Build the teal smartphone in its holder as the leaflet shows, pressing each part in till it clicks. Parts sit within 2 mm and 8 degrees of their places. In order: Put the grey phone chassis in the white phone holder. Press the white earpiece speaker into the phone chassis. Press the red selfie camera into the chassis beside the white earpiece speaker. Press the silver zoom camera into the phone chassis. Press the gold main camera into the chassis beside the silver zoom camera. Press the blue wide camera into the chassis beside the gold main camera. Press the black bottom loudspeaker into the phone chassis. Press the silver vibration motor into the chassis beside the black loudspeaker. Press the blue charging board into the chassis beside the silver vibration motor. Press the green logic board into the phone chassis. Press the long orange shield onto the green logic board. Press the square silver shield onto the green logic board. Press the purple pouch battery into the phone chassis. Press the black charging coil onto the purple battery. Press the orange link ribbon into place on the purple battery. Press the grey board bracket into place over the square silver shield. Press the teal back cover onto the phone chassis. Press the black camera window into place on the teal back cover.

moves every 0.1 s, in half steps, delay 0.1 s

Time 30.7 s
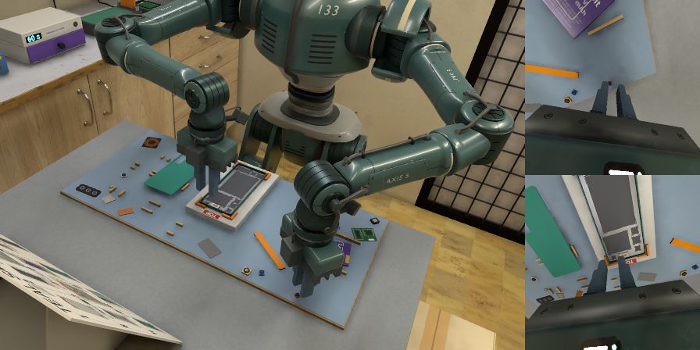C538 R481639417500600499584499446021e429587472 L527646362501600500544499410016e593585396

R404496546500532500500 L500508500
R402500547502534500500
R402500547502532500500
R400500547500532500500
R402500547500532502500
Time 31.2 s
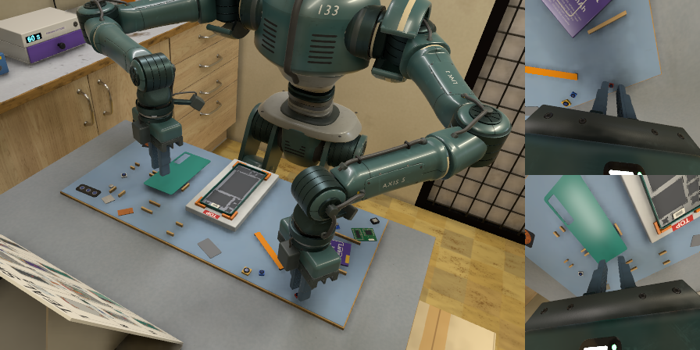C538 R454637429500600499565499424021e414585493 L527649362501600499544499410016e593586396

R406500544500530502500e475490574
R419500539500526500500e482488562
R435502530500522500500
R461504518500514500500
R482506509
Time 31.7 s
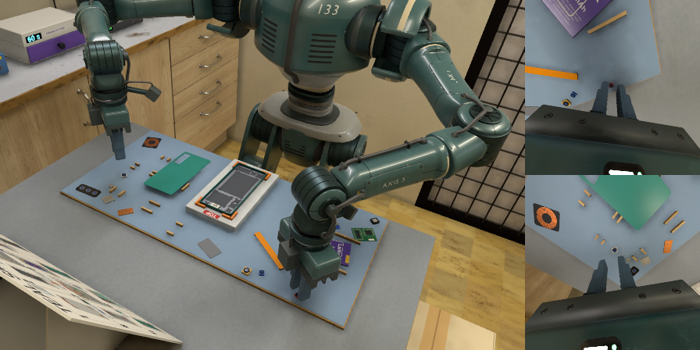C538 R431637440500600498542499409021e407583512 L527649362501600499544499410016e593586396

R495506503502502501500
R498506500
R500504500500500500500
R500502500
hold
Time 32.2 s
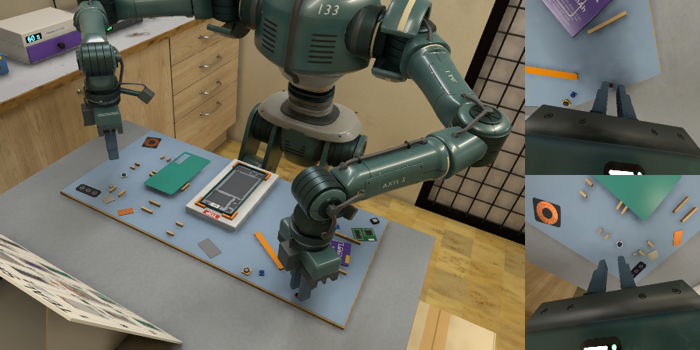C538 R428639441499600499539500408021e407584514 L527648362501600499544499410016e593586396

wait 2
L499502502500498502500
L497506503501496504500
L499510502
L500512500
L500510500
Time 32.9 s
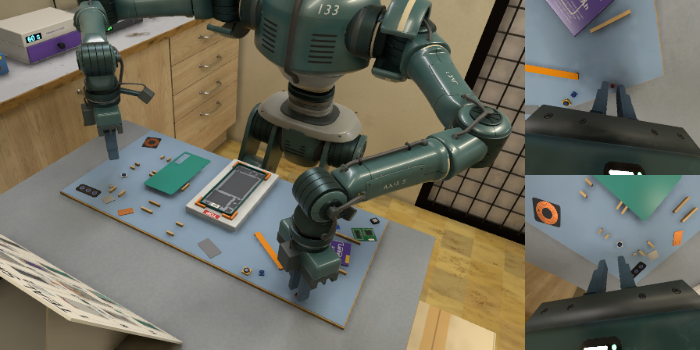C538 R428639441500600499539499408021e407584514 L527650363499600500546500411016e593587396

L498508500
hold
L500502500
L502500500500500500492
hold
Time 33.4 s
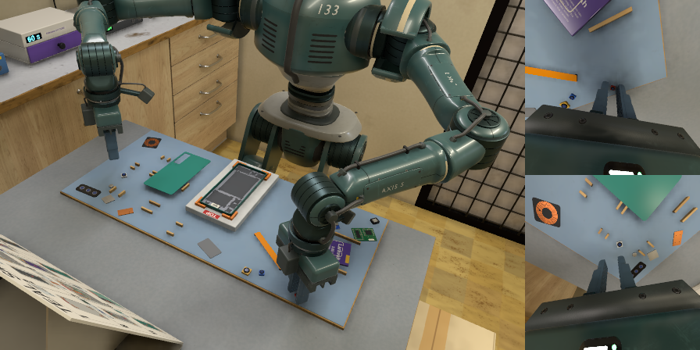C538 R428639441500600499539499408021e407584514 L526651363499600500546500411016e593588396

L500500500
hold
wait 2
L500494500
L497486503
L487478515500494500500
